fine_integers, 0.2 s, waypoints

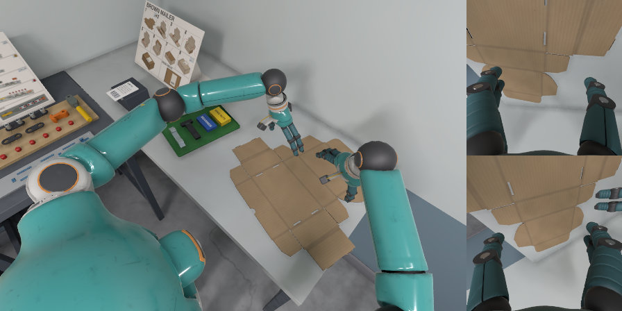R 622 -76 159, 33 27 -91, 21 91 35, 126, tips 0 -75 146, 12 74 147, -12 74 147. L 642 134 121, 22 -21 -95, 17 97 -17, 126, tips 0 75 145, 12 -74 147, -12 -74 147. Base. Camera 137 -178 759, 40 46 -80, 77 -64 2
62206,-7634,15908,3784,27822,4589,12610,0,-7495,14556,1151,7369,14672,-1151,7369,14671,64161,13437,12133,2238,28824,-2866,12610,0,7513,14545,1151,-7403,14656,-1152,-7403,14656,0,0,0

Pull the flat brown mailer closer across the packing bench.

61233,-8860,16361,2235,28623,3027,12610,0,-7487,14560,1151,7360,14675,-1151,7360,14675,64215,13438,12195,2239,28812,-2865,12610,0,7514,14544,1152,-7404,14655,-1151,-7405,14655,1,-18,1
